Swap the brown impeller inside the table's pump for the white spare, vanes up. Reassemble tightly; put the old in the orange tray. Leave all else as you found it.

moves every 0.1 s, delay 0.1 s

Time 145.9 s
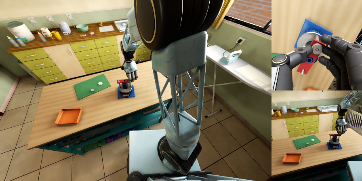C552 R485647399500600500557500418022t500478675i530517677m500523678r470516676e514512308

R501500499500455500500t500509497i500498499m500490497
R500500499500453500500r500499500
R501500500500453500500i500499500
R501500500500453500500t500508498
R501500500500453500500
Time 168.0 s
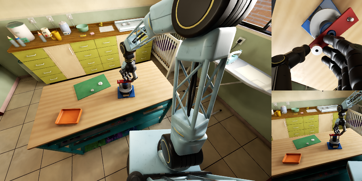C552 R486647398500600500426500567028t500473676i530523678m500524678r470524678e536512318

Rt500500501i500501500m500499499r500501500
Rt500502499i500500499m500497499r500500499
R500500500500498500500t500507497i500497499m500495498r500498499
R500500500500490500500t500511496i500494499m500493498r500495499
R501500500500479500500i500495499
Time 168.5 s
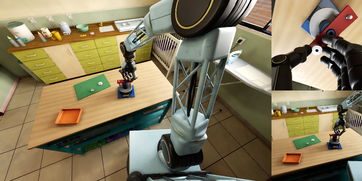C552 R486647398500600500427500568023t500477675i530520677m500523678r470521677e536512318

R501500500500467500500t500510497i500496499m500492498r500496499
R500500501500458500500m500491497r500497499
R500499501500454500500m500490497
R500499501500454500500i500498500
R500500500500454500500r500499500
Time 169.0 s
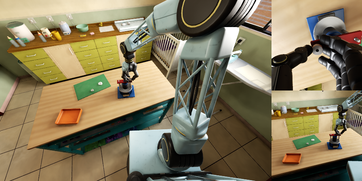C552 R486647398500600500400500508022t500478675i530515676m500523678r470516676e540512320

R500500501500453500500
R499500500500452500500e516505509
R499500500500451500500
R500499500500451500500t500508498i500501500m500490498
R499500500500452500500
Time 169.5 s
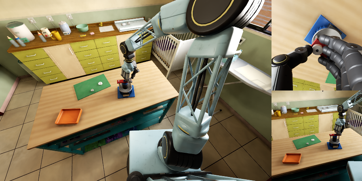C552 R486647398500600500429500429022t500478675i530513676m500523678r470515676e547514324

R499500500500452500500t500507498m500491498r500501501
R500500500500452500500t500506498i500501501m500492498
R500499500501451500500t500504499i500502501m500493498r500502501
R500499500500451500500t500503499i500502501
R500498499500450499500t500502499i500502500m500494498r500502500
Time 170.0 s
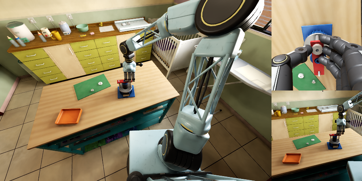C552 R486647399500600500509500400022t500478675i530515677m500523679r470516677e556517329

R499498500500457500500t500502499i500502500
R499497500500469500500
R500498500500482500500t500504499m500493498
Rt500507498i500498500m500492498r500499500
Rt500508497i500497499m500491497r500498499
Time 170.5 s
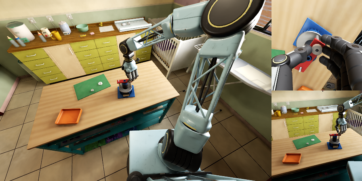C552 R485646399500600500562500422022t500477675i530517677m500522679r470518677e563521333

hold
Rt500506498i500499500r500499500
R500498500t500509497i500498499m500489496r500498500e504501501
R500495499m500488496e507502502
R501491500e507501499
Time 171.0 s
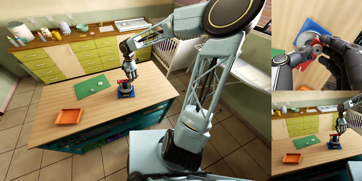C552 R485645399500600500562500422021t500479675i530514676m500523679r470516676e564521334

R501488500t500509497i500499500r500498500
R495488499500503500500
R488490499500508500500
R478493498500516500500
R467495497500525500500
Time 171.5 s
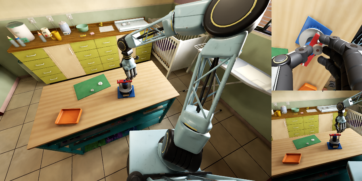C552 R482640398500600500556500417021t500479675i530513676m500523679r470514676e564521332

R458497495500531500500
R452499496500533500500
R450501495500533500500
R449502495500533501500i500499500m500486496
R449502495501534501500
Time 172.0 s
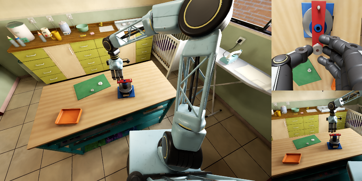C552 R459639396501600499503499400021t500479675i530513676m500523679r470513676e547521335

R449503495501534500500
R448505494500534500500
R447506495500535501500
R446507495501536501500
R446509494501536501500
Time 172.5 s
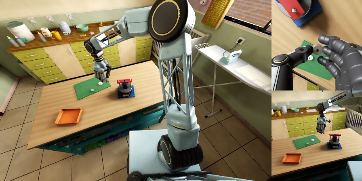C552 R432642393500600499444500417021t500479675i530512676m500523679r470513676e525526339

R446511494501536501500
R448512495501536501500
R448514495500536501500
R448516495500536501500
R449519496500535500500
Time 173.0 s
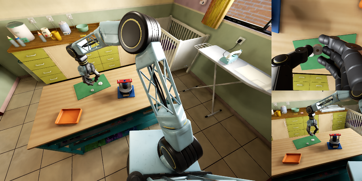C552 R404648391500600499405500469021t500479675i530512676m500523679r470513676e501535340

R451522495501535500500
R453526495501536501500
R455530496501536501500
R460535497501535501500
R466542497501531501500
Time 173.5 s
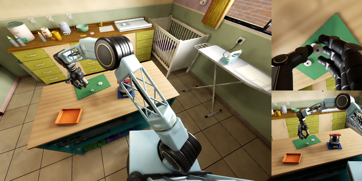C552 R379661388501600500405501532021t500479675i530512676m500523679r470513676e477551338

R474545498501524501500t500508498m500485495
R485544499500515501500
R494539500500507501500
R500530501
R502521501
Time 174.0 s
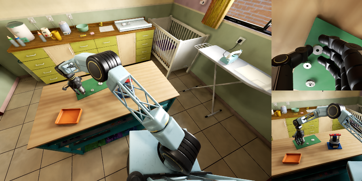C552 R369683387501600499420501559021t500479675i530512676m500523679r470513676e463567337

R501513501
R501508500
hold
R501501500
hold
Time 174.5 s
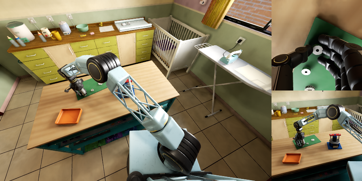C552 R369688387500600500419500559021t500479675i530512676m500523679r470513676e462569338

hold
Rt500506498m500490497r500499500
Rt500501500m500498500r500499500
R501500500t500499500m500501500r500501500
Ri500501500
Rt500500499i500502500m500501500r500502500
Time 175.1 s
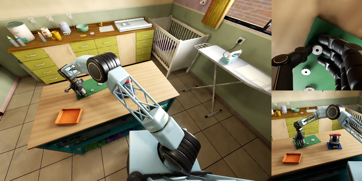C552 R369688387500600500419500559023t500477676i530512676m500523679r470513676e462569338

Rt500499499m500502500r500502500
Rt500497499i500504500m500505500r500505500
Rt500492500i500511501m500508500r500511501
Ri500512502m500509500r500511502
Rt500496501i500510502r500509502
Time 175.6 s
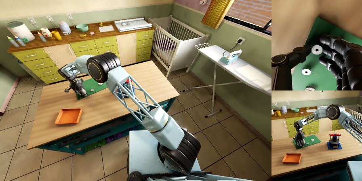C552 R370688387500600500419500559030t500473675i530517676m500527678r470519676e462569338

Ri500506501m500504499r500505501
hold
Rm500499500
Rm500496500
R500499500m500495500
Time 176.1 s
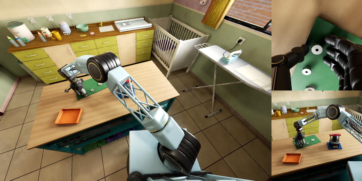C552 R370688387500600500419500559040t500469676i530528678m500533678r470528678e462569338

hold
hold
R500499500
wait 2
R501493500i500501500r500501500
R501486500t500496500i500504500m500504500r500504500
R501476500500501500500t500493500i500508500m500507500r500508500
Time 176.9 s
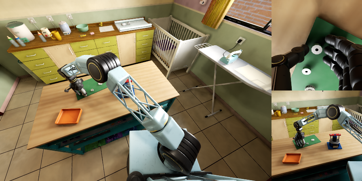C552 R370687387500600500419500559036t500469676i530528678m500528678r470528678e463569338

R503469500500503500500t500490500i500510500m500510500r500510500
R507459500500505500500t500489500i500511500m500511500r500511500
R514454501500507500500
R521452502500509500500
R528455503500510500500e526465494
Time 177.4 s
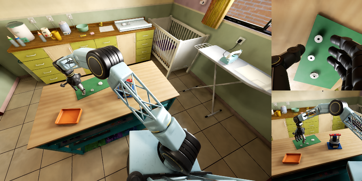C552 R373670388500600500424500564060t500458676i530541678m500541678r470541678e467559335

R535460503500510500500
R541465503499510500500
R545470503499510499500
R547475504499510499500
R549479505500510499500
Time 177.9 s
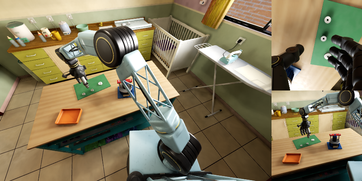C552 R391650389499600500436499577063t500456676i530542678m500542678r470542678e483540331

R550483505500510500500
R552486505499510499500
R553488505499509499500
R553491505499510499500
R553493504500510500500
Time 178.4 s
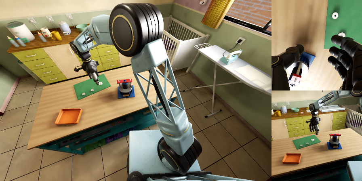C552 R417642392500600500451500587063t500456676i530542678m500542678r470542678e500525324

R553495505500510500500
R554497505500510499500
R554498505499510499500
R553499504499510499500
R552501505500510500500
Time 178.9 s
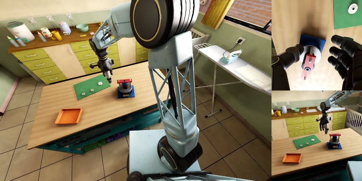C552 R445639394500600500468500595063t500456676i530542678m500542678r470543678e514516318

R550503505500509500500
R544503504500509499500
R536503503500508499500
R525503502499506499500
R516502501
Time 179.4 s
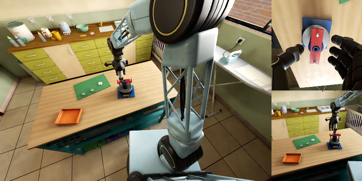C552 R469640396500600500484500599063t500456676i530542678m500542678r470543678e523512313

R508501501500502500500
hold
hold
hold
R499506502
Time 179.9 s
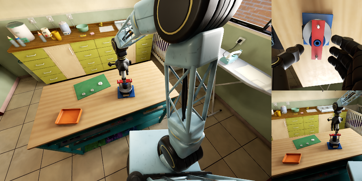C552 R473641397499600500488500599063t500456676i530542678m500542678r470543678e525511312

R499512502
R499523502
R500531501
R500534500
R500530499t500502500i500498500m500499500r500498500
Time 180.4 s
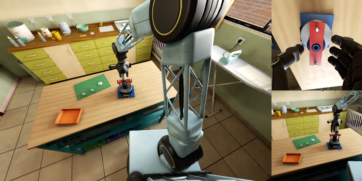C552 R473650397500600500488500599063t500456676i530542678m500542678r470543678e523514317

R500522499t500501500i500500501m500500501r500499500
R501513500t500507499i500497500m500497500r500497500
R501506500t500502500i500499500m500499500r500498500
Rt500501500r500499500
Rt500508498i500495499m500496499r500495499
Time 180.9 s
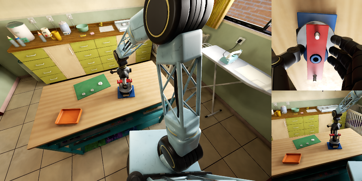C552 R473660397500600500488500599058t500459676i530541678m500541678r470540678e520516322

R500500500t500515497i500492499m500492499r500492499
Rt500521495i500489498m500489498r500489498
Rt500522494i500490498m500490498r500490498
Rt500524493i500490498m500486498r500490498
Ri500492499m500484498r500492499
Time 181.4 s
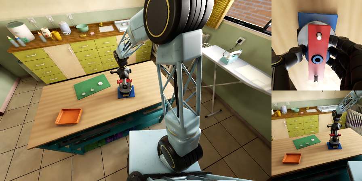C552 R473660397500600500488500599049t500465675i530530676m500537677r470530676e520516322

Rt500523493m500483497
Rm500482497
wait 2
R500499501m500482496
R500498499
R500495499
